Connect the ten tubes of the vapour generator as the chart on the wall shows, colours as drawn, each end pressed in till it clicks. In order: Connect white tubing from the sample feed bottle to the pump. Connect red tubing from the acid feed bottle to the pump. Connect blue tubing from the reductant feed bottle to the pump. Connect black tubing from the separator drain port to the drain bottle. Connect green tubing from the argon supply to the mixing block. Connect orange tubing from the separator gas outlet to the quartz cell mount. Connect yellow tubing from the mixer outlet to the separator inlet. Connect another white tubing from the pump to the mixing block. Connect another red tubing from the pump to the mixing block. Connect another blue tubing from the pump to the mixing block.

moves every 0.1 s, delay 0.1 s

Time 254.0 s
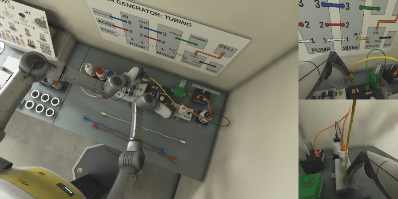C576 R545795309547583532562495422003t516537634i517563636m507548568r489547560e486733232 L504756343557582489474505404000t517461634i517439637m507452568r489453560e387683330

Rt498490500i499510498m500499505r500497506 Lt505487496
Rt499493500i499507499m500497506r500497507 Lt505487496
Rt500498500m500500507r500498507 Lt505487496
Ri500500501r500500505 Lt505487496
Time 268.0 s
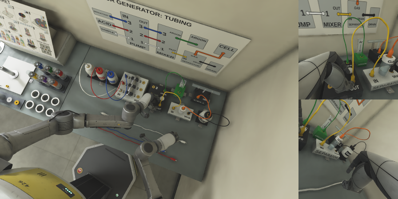C576 R542787262540592496579468552013t515530634i517572636m507547580r489543571e521735166 L520789315556582491473507404014t515471635i516428636m507453580r489456571e399735280

R498501498486490493500 L495493500
R498501497487490493500 L495494501e496498506
R498501498487490493500 L495494501
R498501498486491493500 L496493500
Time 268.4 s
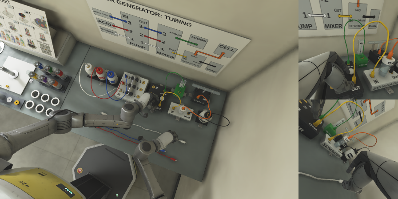C576 R542788261551585485566472570013t515530634i517572636m507547580r489543571e524732169 L518786316556582491474508404014t515471634i516428636m507453580r489456571e396735282

R499502497486491493500 L496494500
R499501497487490493500 L496494500
R498501497487490493500e509493508 L496493500
R498502497486491494500 L497493500
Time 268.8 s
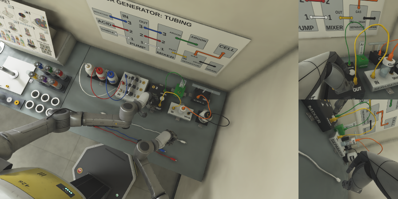C576 R542789260563574477552482583013t515530634i517572636m507547580r489543571e528730171 L517784316556582491473507404014t515471634i516428636m507453580r489456571e395735283

R498502497486491494500 L498493500
R498502497487490493500 L499493500
R499501497487490493500 L499492499
R499501497490493495500 L499494499
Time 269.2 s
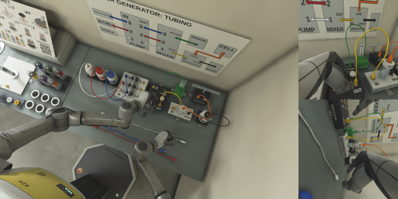C576 R542789258574562473538495592013t515530634i517572636m507547580r489543571e530728174 L517781316556582491474507404014t515471634i516428636m507453580r489456571e394735284

hold
hold
R498499500500500500500
L500497499
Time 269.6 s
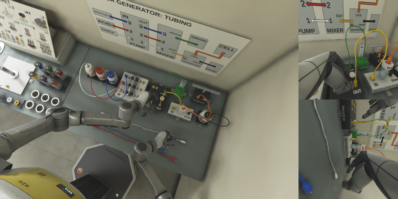C576 R542789258577558472534500594013t515530634i517572636m507547580r489543571e530728174 L517781316556582491473507404014t515471634i516428636m507453580r489456571e394735284

L504492496500501499500e504496506
L511484490499503499500e508491512
L517475483498505499500e512486516
L522467474498507499500e516480520
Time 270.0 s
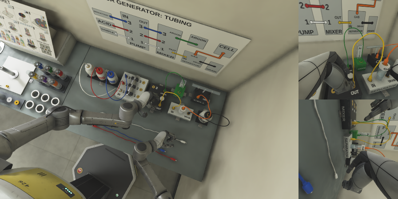C576 R542790258577558472534500594013t515530634i517572636m507547580r489543571e530728174 L521776313557581488471507405014t515471634i516428636m507453580r489456571e397732288

L523463466497509500500e520474525
L520462458497511503500e523467529
L514465451497512506500e526461530
L505470446498514509500e528454531
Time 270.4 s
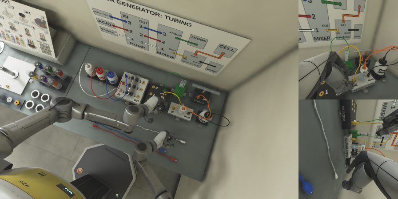C576 R542790258577558472534500594013t515530634i517572636m507547580r489543571e530728174 L530761297553582478458503409014t515471634i516428636m507453580r489456571e406719299

L492479444499514514500e528447531
L476490448501514519500e529441529
L458501456504512524500e528436525
R499498500 L439509469507509529500e526433520
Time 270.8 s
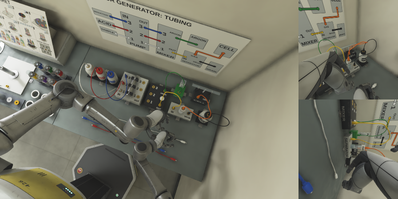C576 R542790258577558472534500594013t515530634i517572636m507547580r489543571e530729174 L524755274529591470442492419014t515471634i516428636m507453580r489456571e417696311

L419514486511506534500e524432515
L403514504515502537500e522432510
L390508522520499538500e520432505
L386495537523496538500e518433500
